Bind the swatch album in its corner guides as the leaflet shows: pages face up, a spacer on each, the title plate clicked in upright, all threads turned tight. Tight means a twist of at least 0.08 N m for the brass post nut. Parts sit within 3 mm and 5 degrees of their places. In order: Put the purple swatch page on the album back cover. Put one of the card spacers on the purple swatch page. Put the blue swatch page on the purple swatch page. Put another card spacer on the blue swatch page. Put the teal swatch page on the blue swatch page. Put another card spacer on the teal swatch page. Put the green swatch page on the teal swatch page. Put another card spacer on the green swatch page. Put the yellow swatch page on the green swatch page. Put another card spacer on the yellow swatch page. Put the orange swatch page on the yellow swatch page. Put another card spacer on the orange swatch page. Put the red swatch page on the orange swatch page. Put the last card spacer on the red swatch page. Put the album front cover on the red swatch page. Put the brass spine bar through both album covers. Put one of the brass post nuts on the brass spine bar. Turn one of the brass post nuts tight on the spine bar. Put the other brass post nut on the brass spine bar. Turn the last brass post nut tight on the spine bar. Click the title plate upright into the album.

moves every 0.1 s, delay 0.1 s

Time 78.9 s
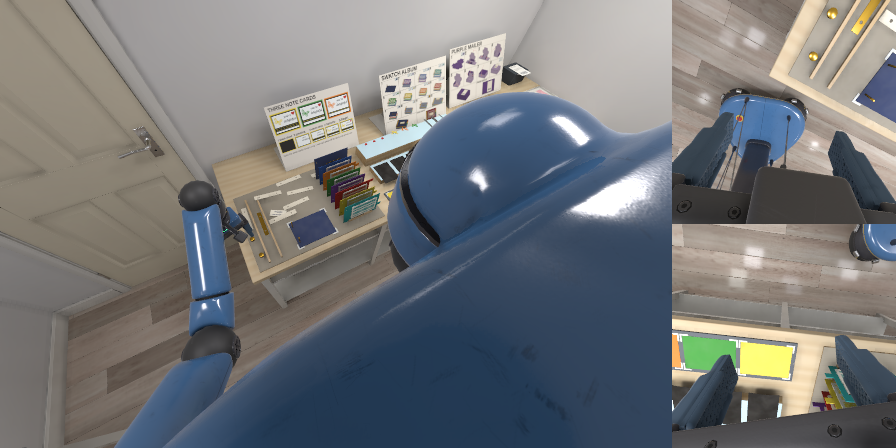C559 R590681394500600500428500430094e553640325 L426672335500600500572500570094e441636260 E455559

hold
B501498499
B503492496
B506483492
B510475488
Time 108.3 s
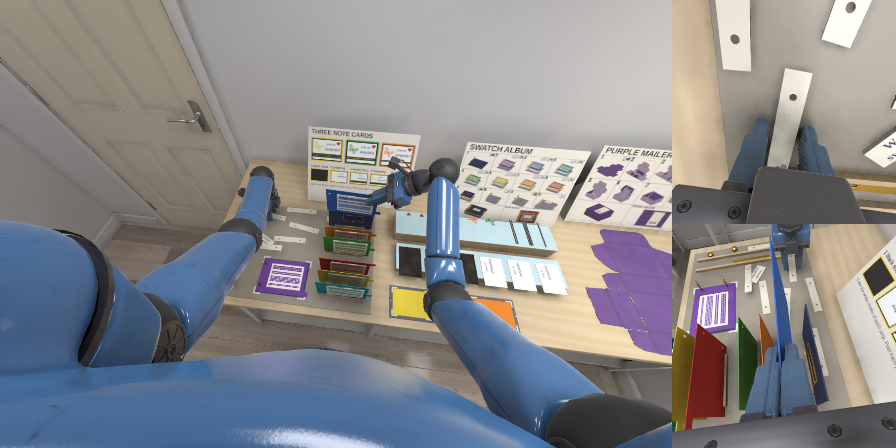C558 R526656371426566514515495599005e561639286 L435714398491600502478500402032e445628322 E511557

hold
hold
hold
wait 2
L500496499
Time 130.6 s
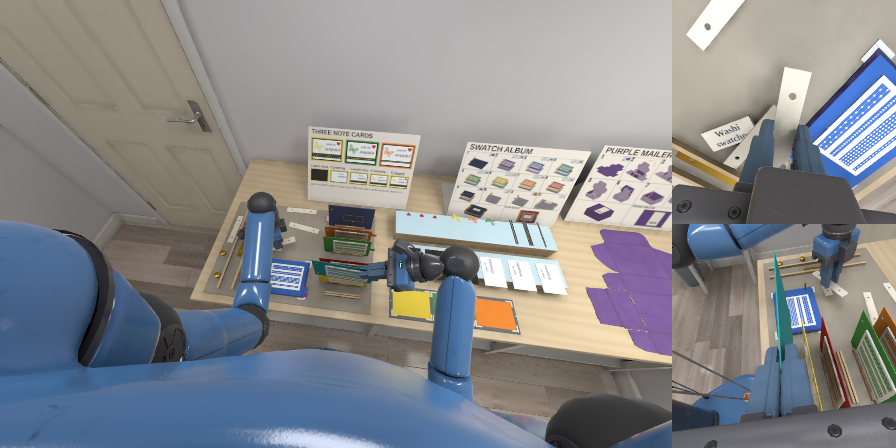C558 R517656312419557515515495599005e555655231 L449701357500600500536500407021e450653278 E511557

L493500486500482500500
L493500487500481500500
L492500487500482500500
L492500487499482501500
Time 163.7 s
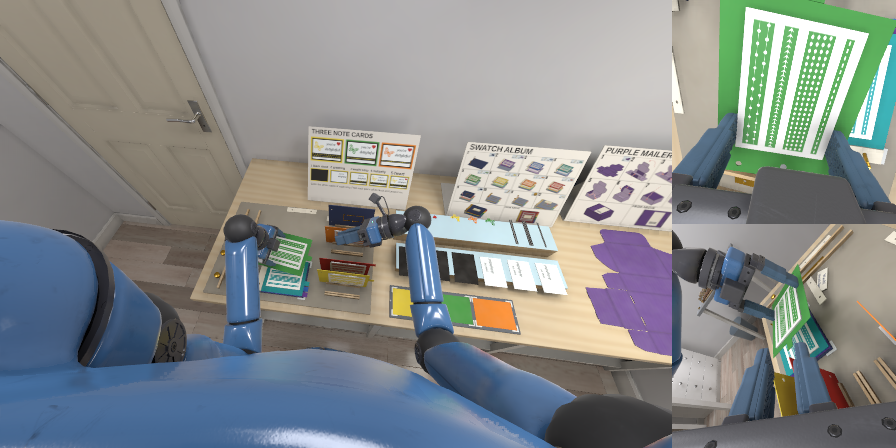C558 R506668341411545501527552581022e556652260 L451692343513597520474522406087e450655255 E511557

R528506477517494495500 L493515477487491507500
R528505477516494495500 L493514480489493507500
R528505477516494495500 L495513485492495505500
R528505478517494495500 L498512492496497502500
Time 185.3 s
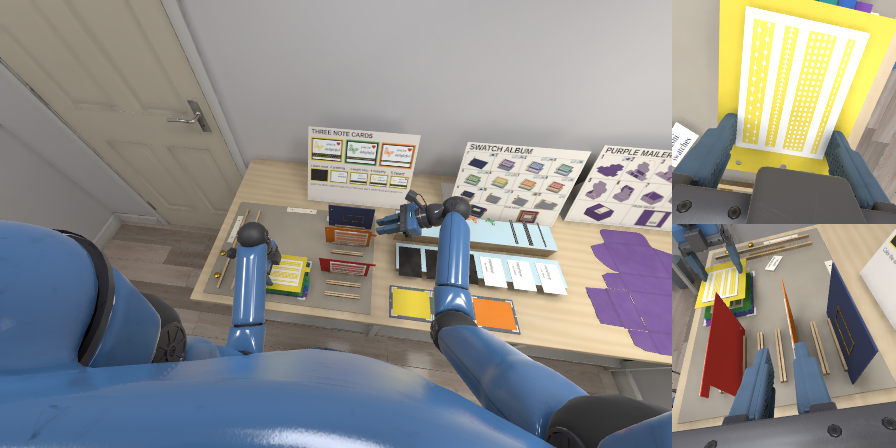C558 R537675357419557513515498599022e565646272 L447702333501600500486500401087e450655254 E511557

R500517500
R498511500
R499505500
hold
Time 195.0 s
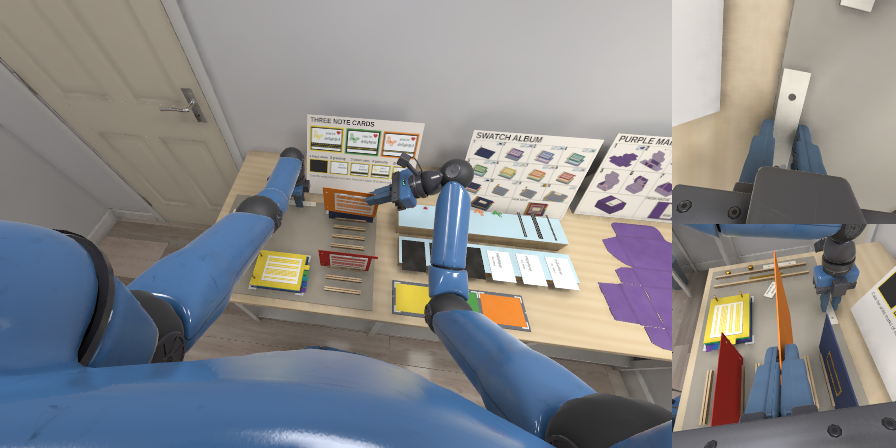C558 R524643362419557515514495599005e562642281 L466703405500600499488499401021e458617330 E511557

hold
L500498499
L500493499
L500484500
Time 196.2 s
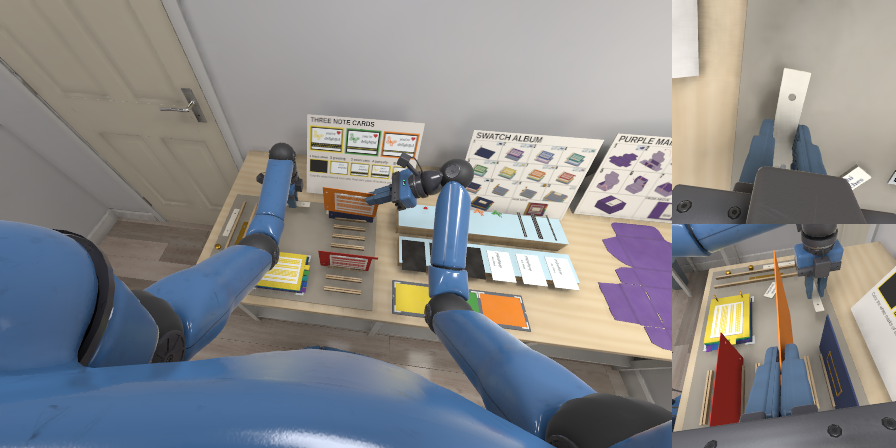C557 R524643362419557515514495599005e562642281 L462690394500600500488500401021e455634315 E511557

hold
L500500500
hold
hold
hold
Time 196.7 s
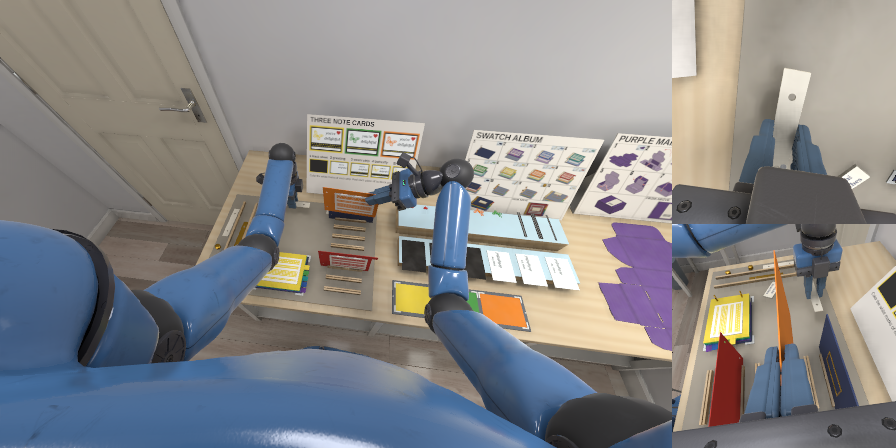C558 R524643362419557515514495599005e562642281 L462690394500600499488499401021e455634315 E511557

R500500500 L500501500
Re500496497 Le500495499
Re500492495 Le500490499
Re499489494 Le500486499
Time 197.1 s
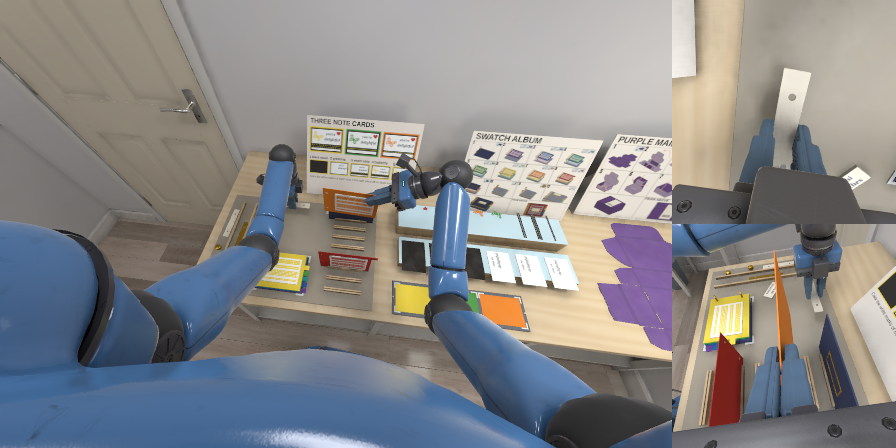C558 R524645362419557515514495599005e562643280 L462692394500600499488499401021e455634315 E511557

Re499489494 Le500486499
Re499489495 L500499499e500487499
Re500491496 Le500490499
L500499500
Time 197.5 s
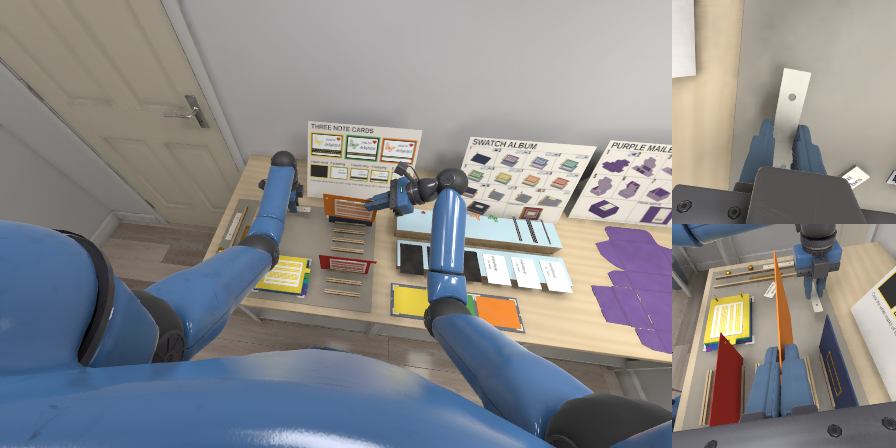C558 R524651362419557515514495599005e561644278 L462698394500600499488499401021e455634315 E511557

hold
hold
hold
L499499499500499500500
L498499495501497500500
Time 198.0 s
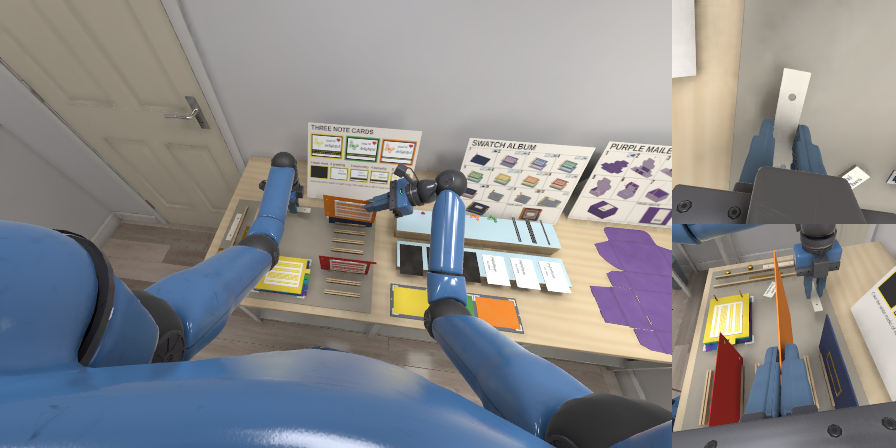C558 R524651362419557515514495599005e561644278 L462698394500600499488499401021e455634315 E511557

L496498490501494501500
R500499499 L493496483500489501500
L491496477500485500500
L490498475500483500500
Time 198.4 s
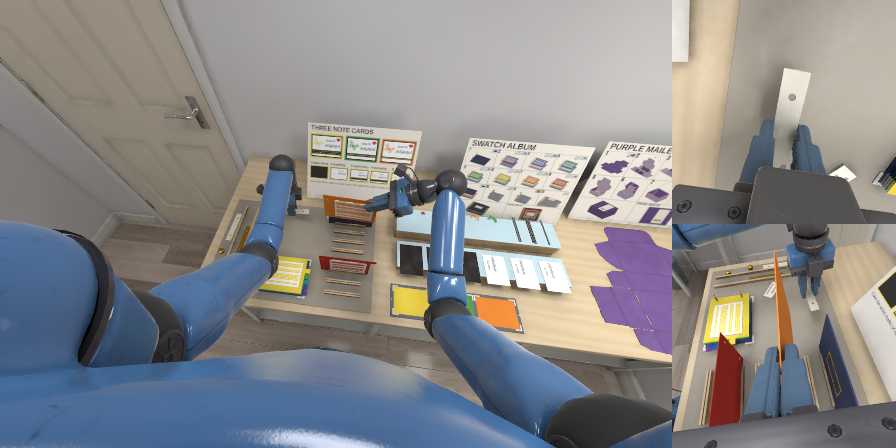C558 R524651362419557515514495599005e561644278 L460697390499600500498500400021e454638310 E511557

L490499476500482500500
L489499476500481500500
L490500476499481500500
L490500476499482500500
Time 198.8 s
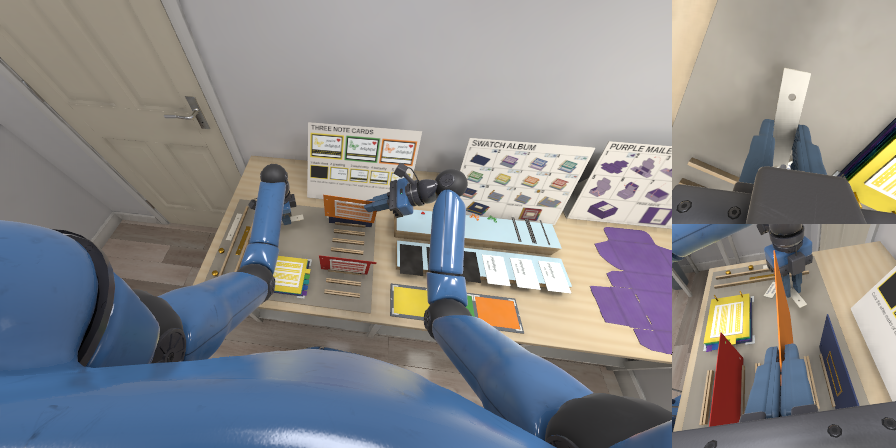C558 R524651362419557515514495599005e561644278 L455696379499600501526501403021e452645299 E511557

L490500476500482500500
L490500476500482500500
L490500476500482500500
L490500476500482500500
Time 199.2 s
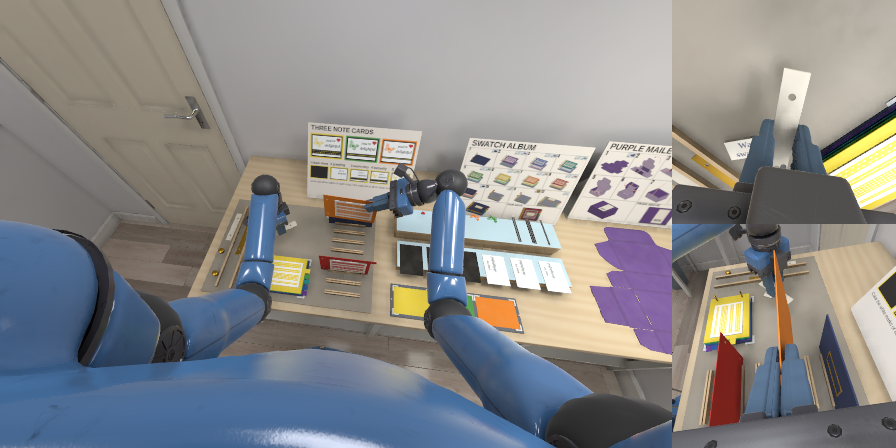C558 R524651362419557515514495599005e561644278 L450696367499600501555501416021e450650286 E511557

L490500476499482500500
L491500477499482500500
L491501477500482500500
L490501476500482500500
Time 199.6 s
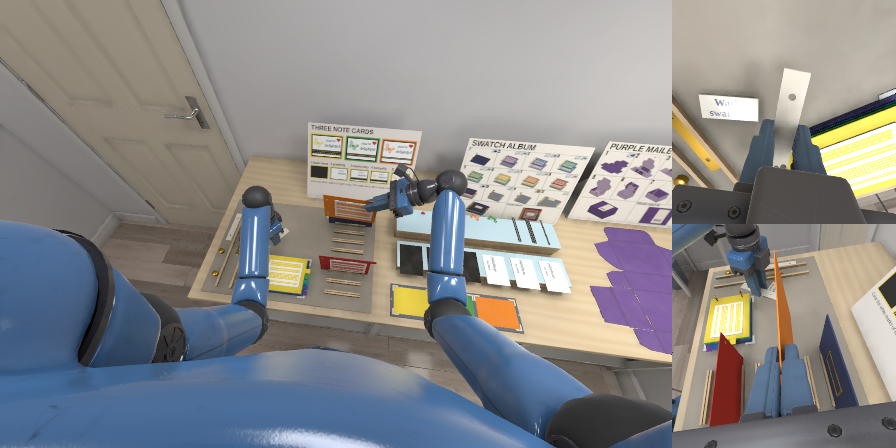C558 R524651362419557515514495599005e561644278 L446697356500600500576500435021e449653277 E511557

L490500476500482500500
L490500476500482500500
L490500476499482500500
L490500476499482500500
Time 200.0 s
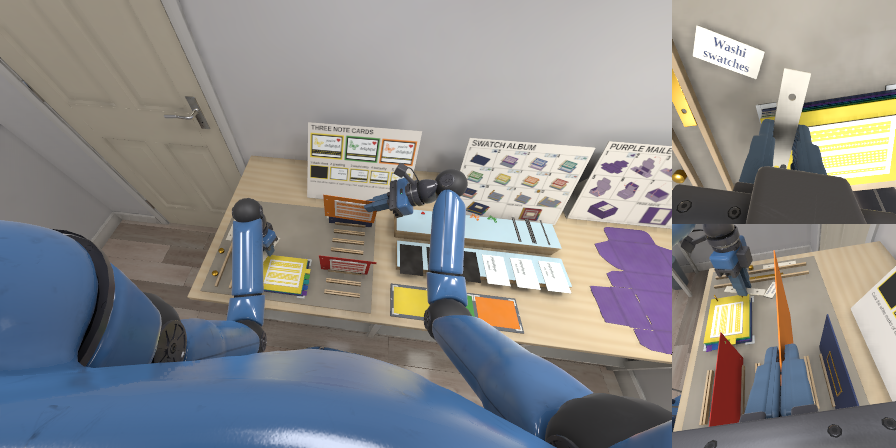C558 R524651362419557515514495599005e561644278 L441697346500600500591500459021e449655267 E511557

L491500477500482500500
L492501480500485500500
L493502483499489501500
L496503489499494501500
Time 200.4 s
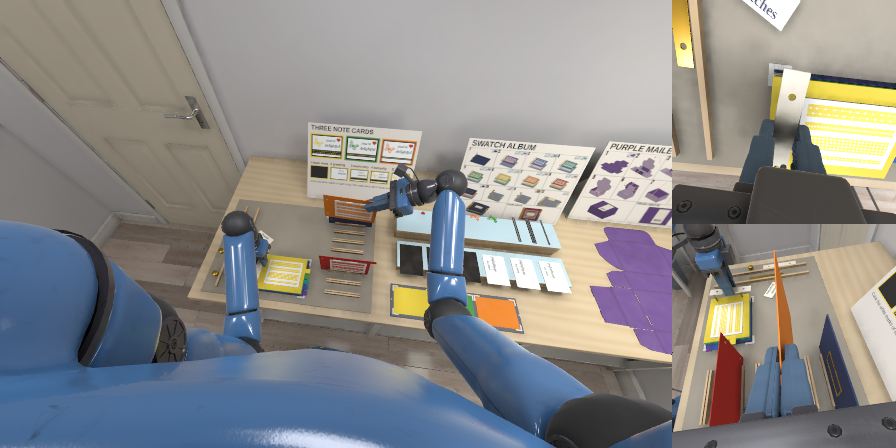C558 R524651362419557515514495599005e561644278 L437697337500600500598500481021e449655260 E511557

L498503496500498500500
L499501499
hold
hold
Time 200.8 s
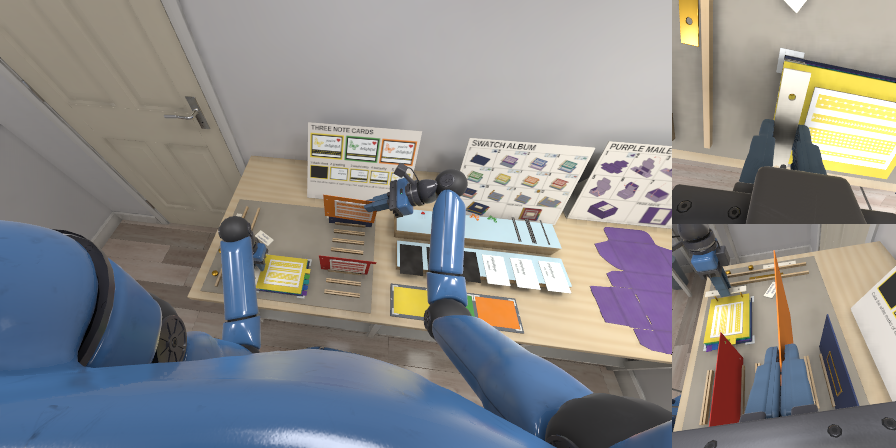C558 R524651362419557515514495599005e561644278 L436698334500600499599500487021e450655257 E511557

L500500500
L500501500
L500502500
L500503500
L500505500
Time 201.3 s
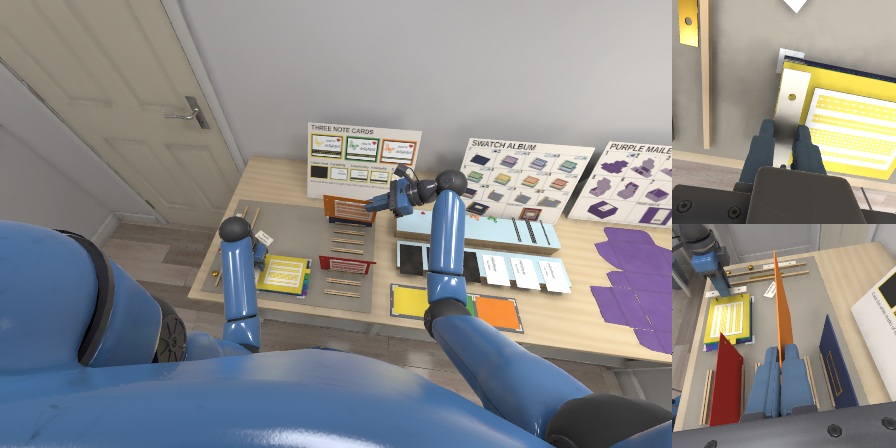C558 R524651362419557515514495599005e561644278 L436699334500600499599500487021e450655257 E511557

L501508500
L501510499
L500511499
L500511499
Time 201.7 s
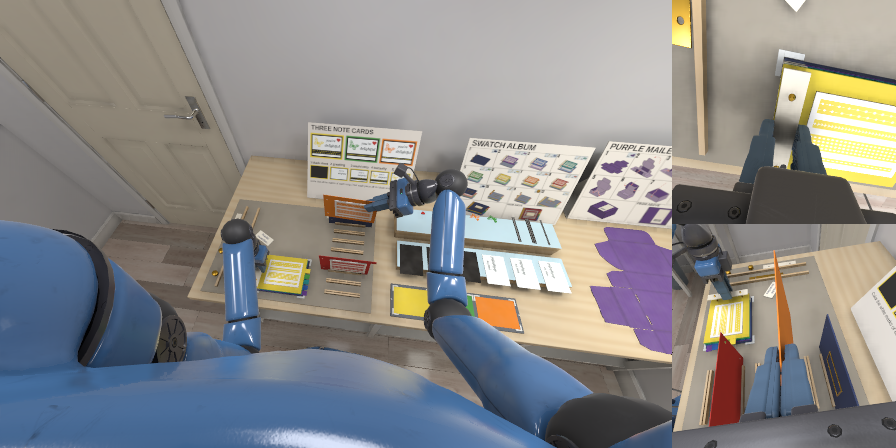C558 R524651362419557515514495599005e561644278 L436702334499600499599500487021e450655257 E511557

L500511500501500499500
hold
L500502499500500500510
L500502499499500501506
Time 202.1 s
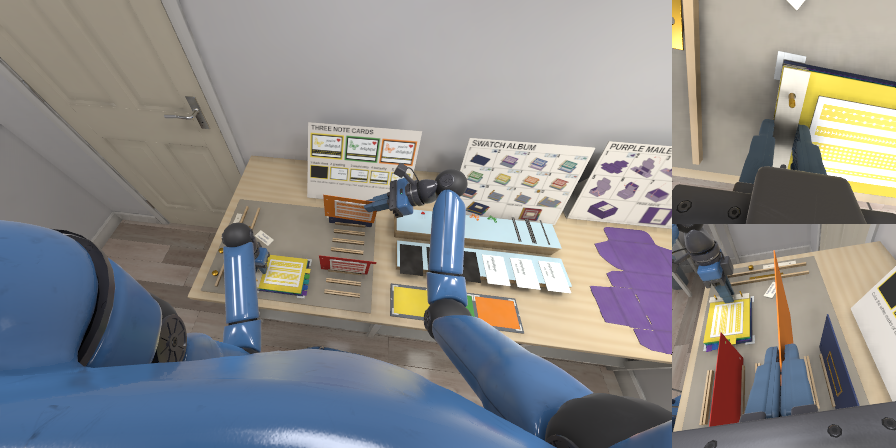C558 R524651362419557515514495599005e561644278 L436705335501600501599500486021e450655256 E511557

hold
hold
hold
hold
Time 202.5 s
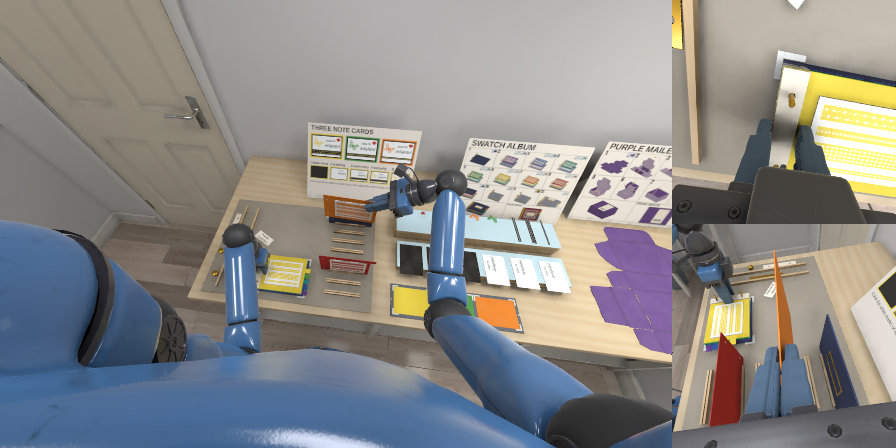C558 R524651362419557515514495599005e561644278 L436705334500600501599500486027e450655256 E511557

hold
hold
R498500499498501501500 L500494500
R496501497494502502500 L500488501
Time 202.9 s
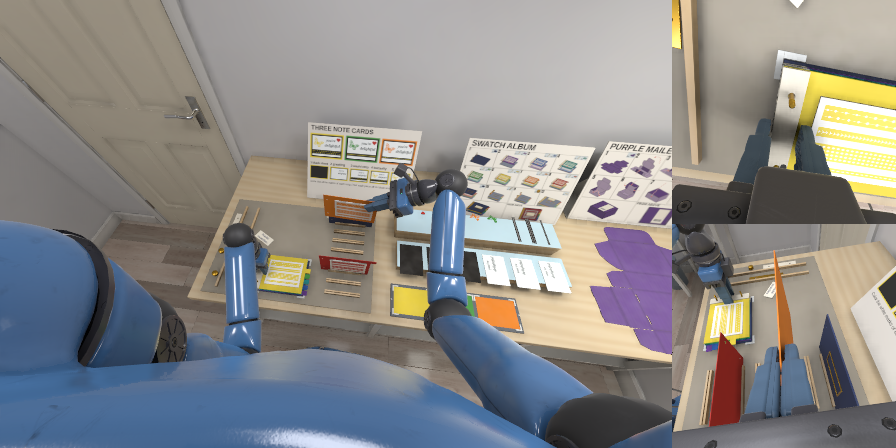C558 R524651362419557515514495599005e561644278 L436705334500600500599500486027e450655256 E511557

R493503494489504503500 L501483502501503499500
R490504493486505505500 L502481504502507499540
R488505492485505505500 L503484506503512499540
R488505492484505505500 L504488508505515498540
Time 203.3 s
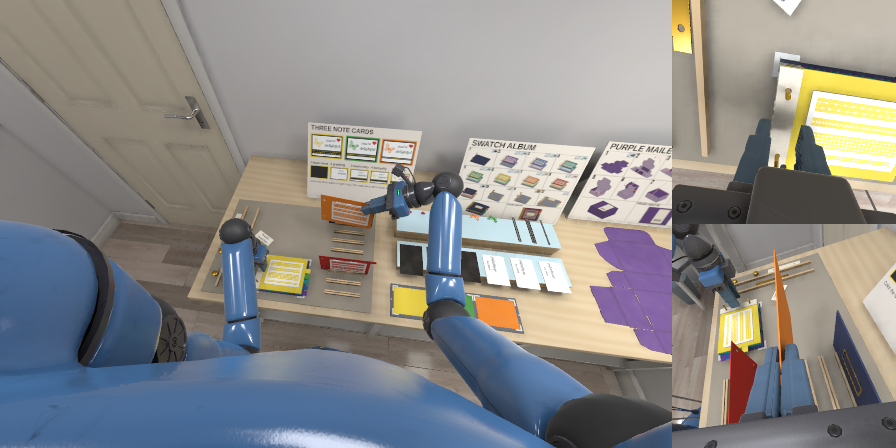C558 R521653360417555511520511597005e561644278 L437699335500600502598500481027e450655257 E511557

R488505492483505506500 L505491508506517498540
R489504492483505506500 L505491508505517499540
R489504492483505505500 L505490509506517500540
R488504492484505505500 L505490509506518500533
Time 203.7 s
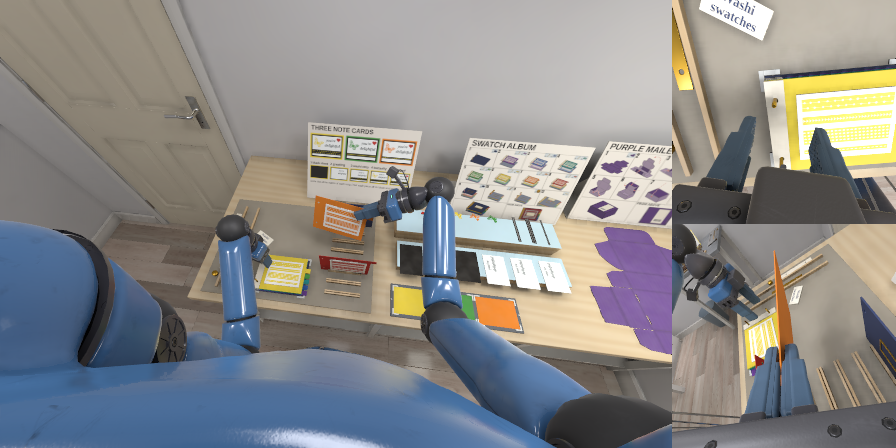C558 R515655356413549503526540588005e559645276 L439693339504599510589501454068e450655257 E511557

R488505492484505505500 L505491508506518500500
R488505492483506505500 L505490508507517500500
R489504492483506505500 L505490507506517500500
R489504492484505506500 L505489508506517501500
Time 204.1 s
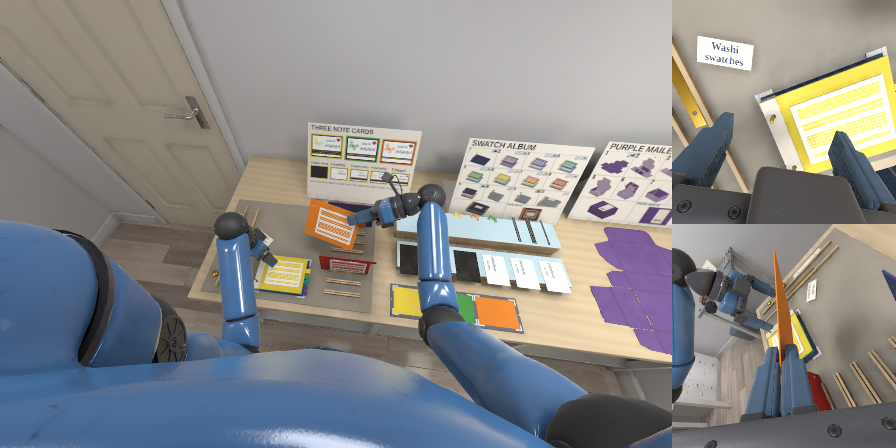C558 R510657353410543499528561574005e558646275 L441690343508598517575506435094e450655257 E511557

R489504493484505505500 L505489508507516501500
R490503494486505504500 L506489508507516501500
R493502496491503503500 L505489507507517502500
R496501498495502502500 L505488507507517502500
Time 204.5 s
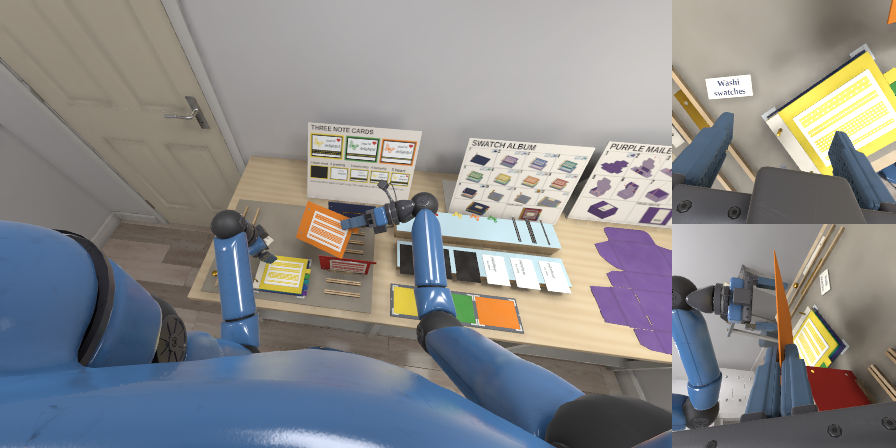C558 R505659350406535497528579555005e557647272 L443685346511596524556514418094e450655258 E511557

R499500499497501501500 L506488507508516502500
L506488507508516503500
L505489506507517503500
R500500500 L505488506508516503500
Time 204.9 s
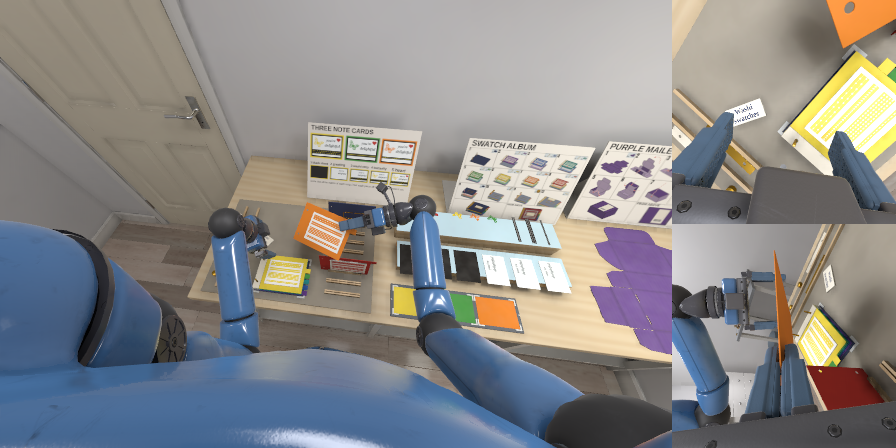C558 R504659349406533497527582550005e557647272 L446679350516593533529527408094e450655258 E511557

L506487506508516504500
L506488506508516504500
L505487506508516504500
R497500501 L505487505508515504500
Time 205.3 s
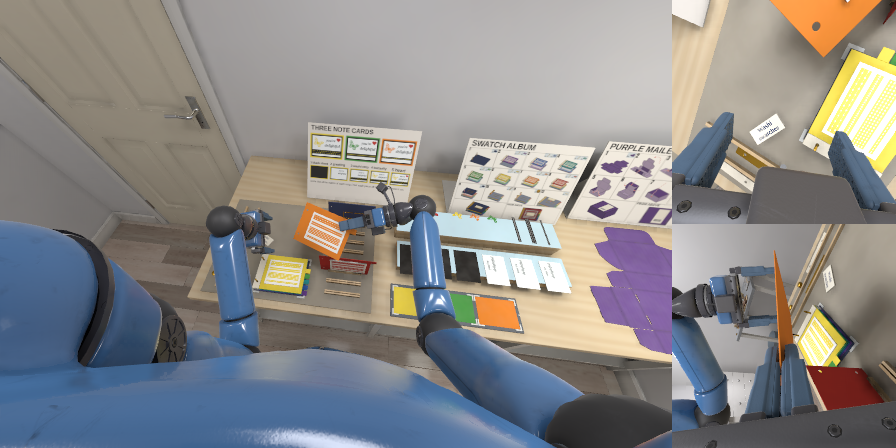C558 R504659349406533497527582550005e557647272 L448674352519590539507538408094e450655258 E511557

R488501503 L506487505509515504500
R479503504 L506487505509516505500
R469504506 L505487504509515505500
R461505509 L505487504508514505500
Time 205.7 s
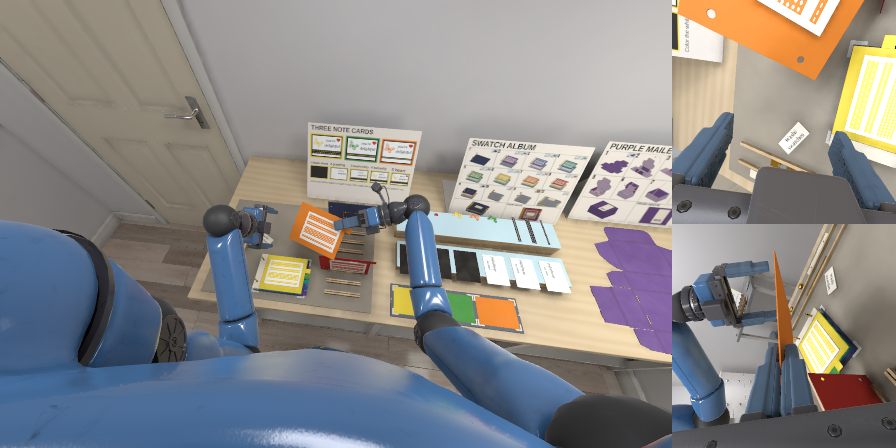C558 R499660351406533497527582550005e555647273 L451668354523586545482550415094e450655258 E511557

R458506510 L504489503507512505500
R460506509 L503492503506509503500
R467504508 L502496501503505501500
R475503506 L501498500501502501500
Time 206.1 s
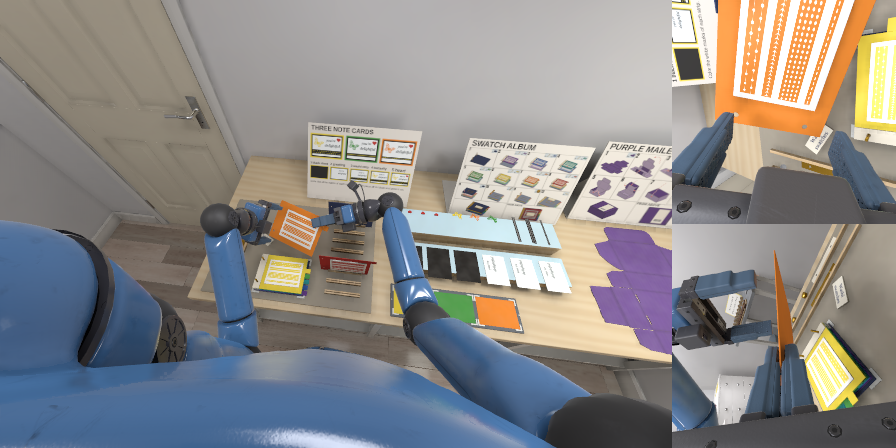C558 R482663355406533497527582550005e549644278 L453664356526582550464557426094e450655258 E511557

R486502503
R495500501
hold
hold
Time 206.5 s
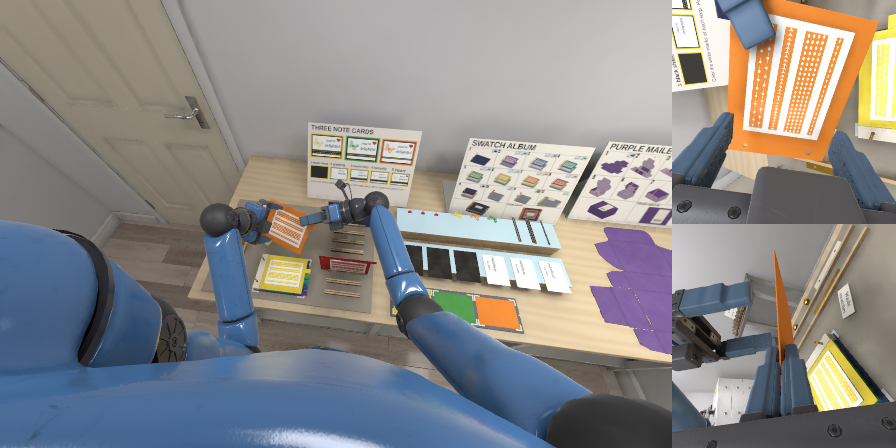C558 R474664357406533497527582550005e546642280 L453663356526582551462557427094e450655258 E511557

L501502502500500499500
L502506504501501498500
L503509506501502497500
L504512506501502496500
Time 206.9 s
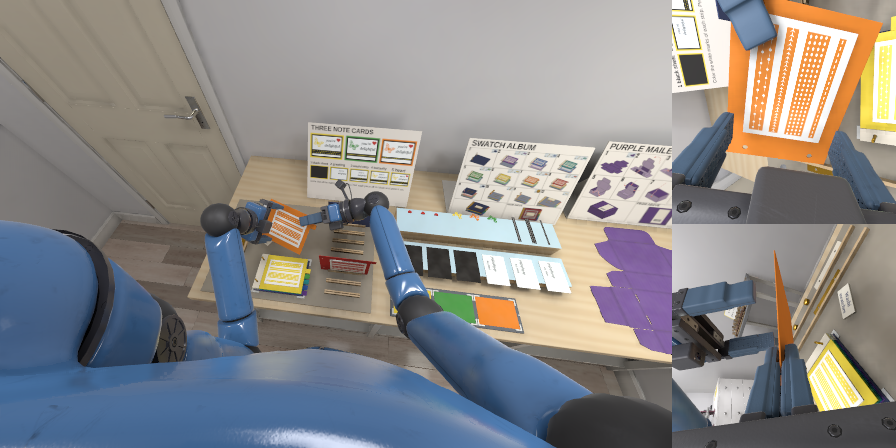C558 R474664357406533497527582550005e546642280 L454665357528581551462558428094e450655258 E511557

L503510506501502497500
L502507504
L502504503
L501502501
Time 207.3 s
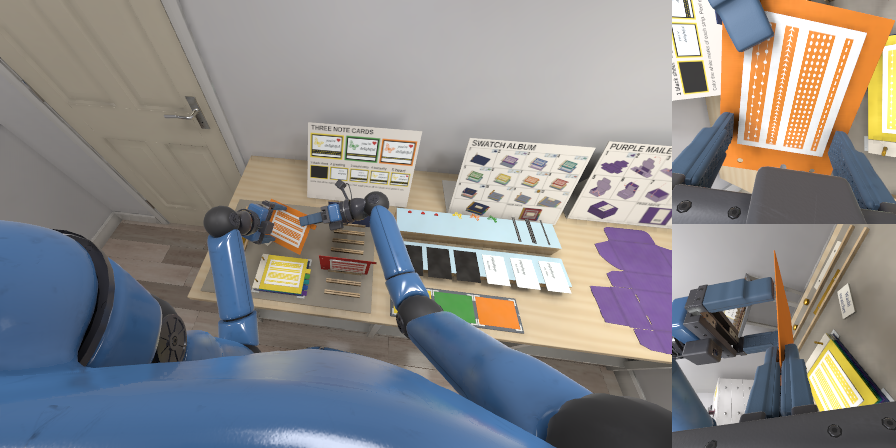C558 R475664357406533497527582550005e546642280 L455669360533580551462560430094e450655258 E511557

L500501500
L500500500500500499476
L500500500
hold
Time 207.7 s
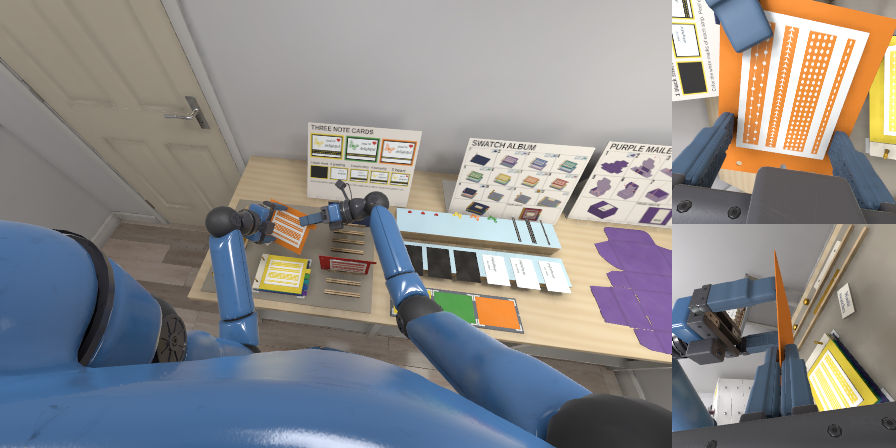C558 R475664357406533497527582550005e546642280 L455670360533579551463561430094e450655259 E511557

hold
hold
hold
hold
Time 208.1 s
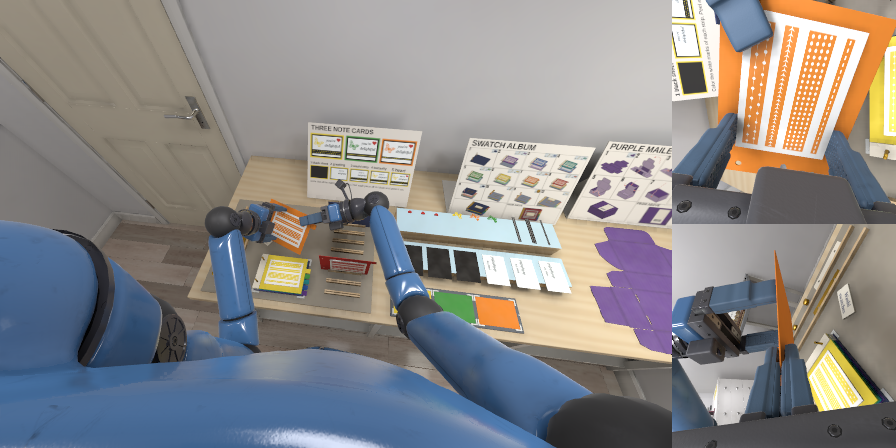C558 R475664357406533497528582550005e546642280 L455670360533580551463560430087e450655258 E511557

hold
R500500500500500500517
hold
hold
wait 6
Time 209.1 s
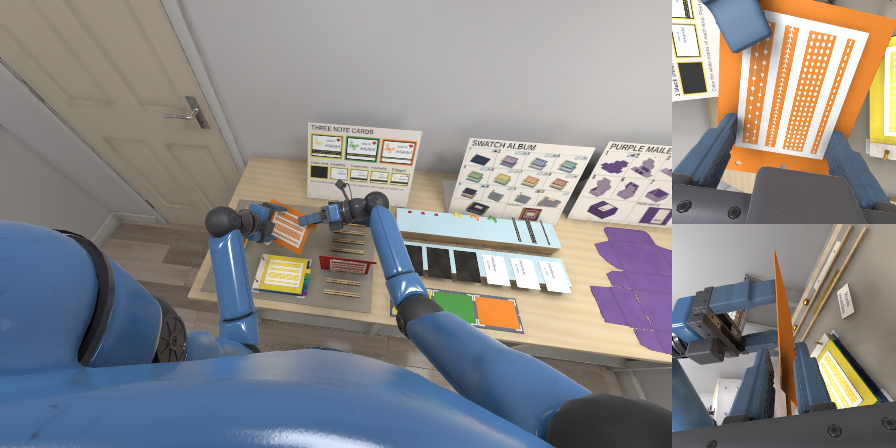C558 R475664357406533497528582550022e546642280 L455670360533579551463561430087e450655258 E511557

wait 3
R505497500
R513495500
R523493499501499500500 L500503497498499501500
R531492497503499499500 L499509493494498502500
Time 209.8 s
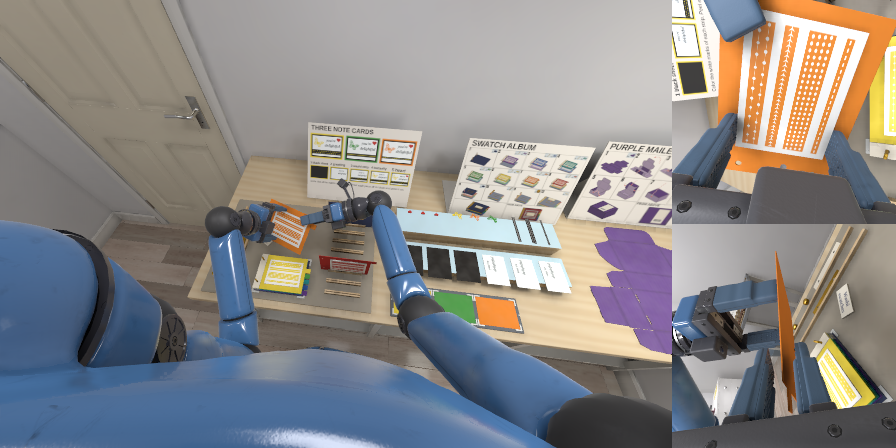C558 R477663357406533497528582551022e547643280 L455670360533579551463561430087e450655258 E511557

R534494494507498498500 L498516488490496503500
R532500488512496497500 L497521483487494504500
R530503485515494496500 L495524479485493504500
R529505483516494495500 L494524477484492505500
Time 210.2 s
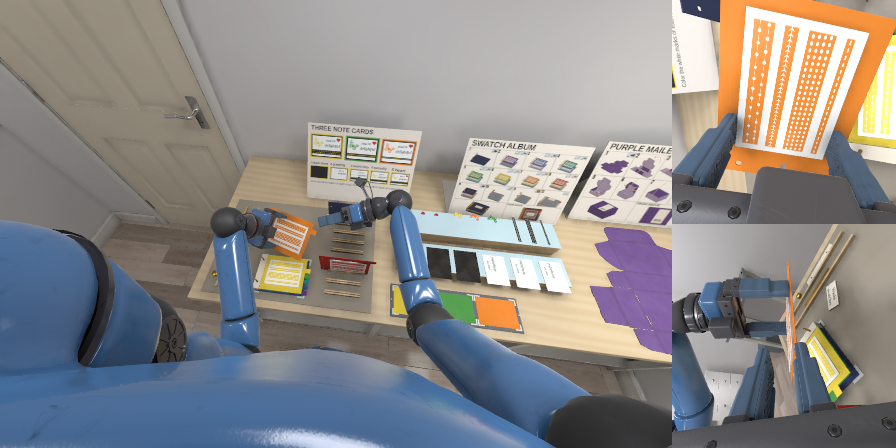C558 R491661354407537498528575560022e552645275 L454676355527587541465548420087e450655258 E511557

R529506483516494495500 L494522476485492506500
R529505483516494495500 L493520476485492506500
R529505483517494495500 L493518476485492507500
R529506483517494495500 L492515476486491508500
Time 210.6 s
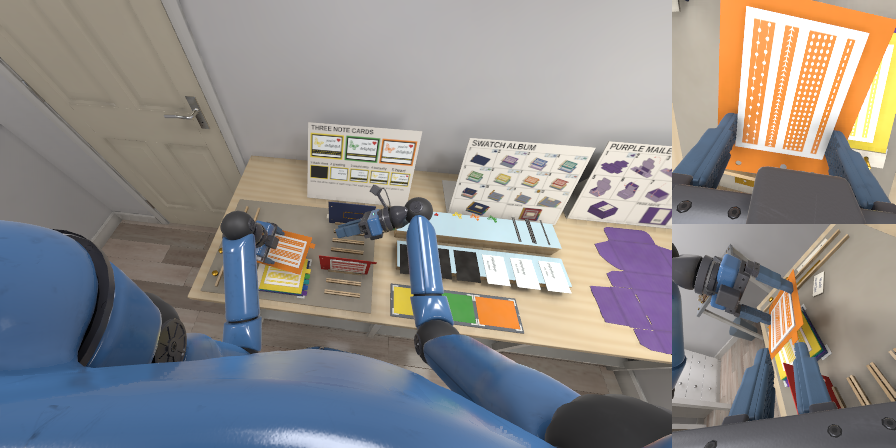C558 R505663346410544500527555579022e556649267 L451687345515596522473525407087e450655256 E511557

R529506483516494494500 L492514477487491507500
R528505483516494494500 L493514480489493506500
R528505484517494495500 L495513486492495505500
R529505484517494495500 L498512492496497503500
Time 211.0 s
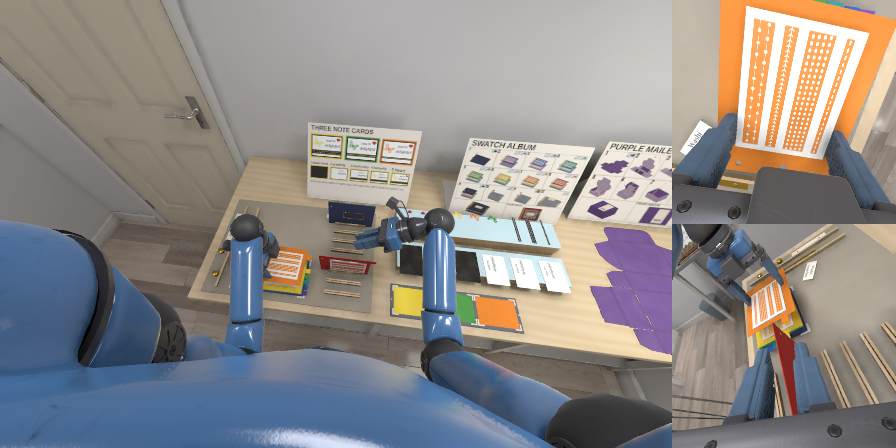C558 R518666338414551505523530592022e558652258 L448694335503600504484504401087e450655255 E511557

R528506484516494495500 L499509497
R526507485515494495500 L500505499
R521511488512495496500 L500501500500500500500
R512518492508497497500
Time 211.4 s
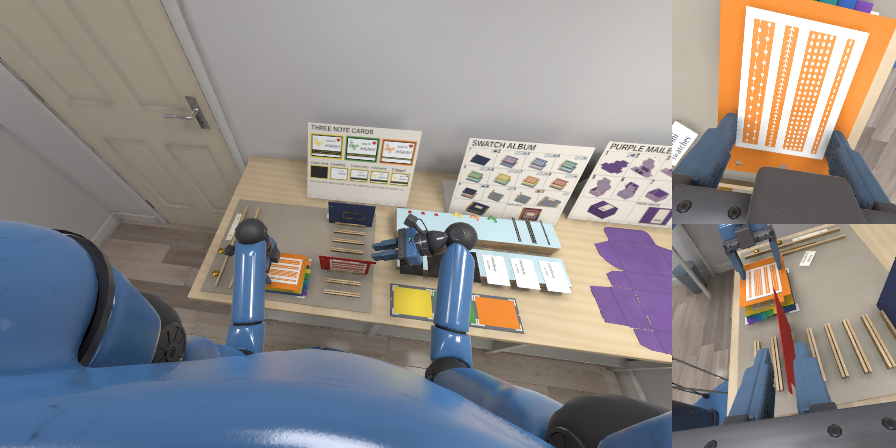C558 R530668331418556511516504599022e559654249 L447698333500600500486500401087e450655254 E511557

R505520496504499498500
R500517499
R499512500500500500500 L500500500
hold
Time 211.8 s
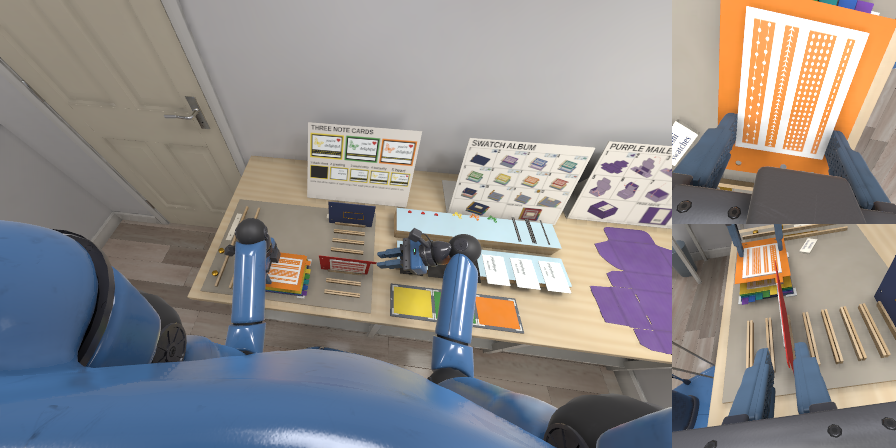C558 R533676329419557514513496599022e559655245 L447698333500600500486500401087e450655255 E511557

hold
hold
R497502500 L500500500
R494504501 L500501500
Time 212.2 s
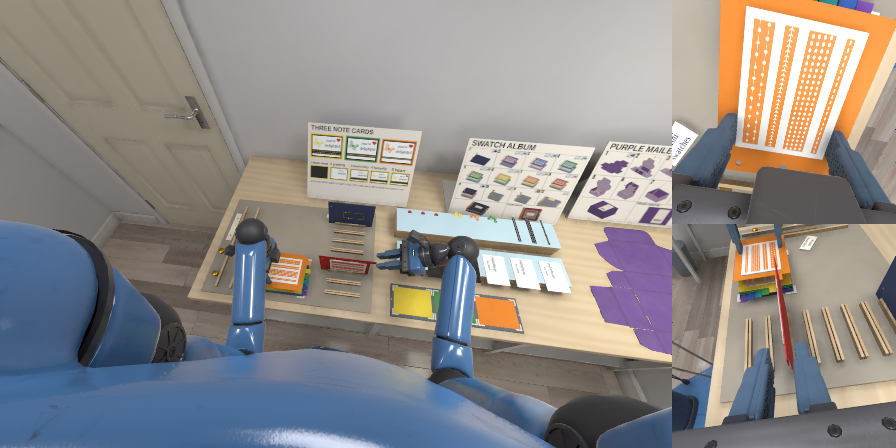C558 R533678329419557514513496599022e558655245 L447698333500600500486500401087e450655255 E511557

R490507502 L500502500
R486509502 L500503500
R484511502 L499505500500499500500
R483512503 L499507500
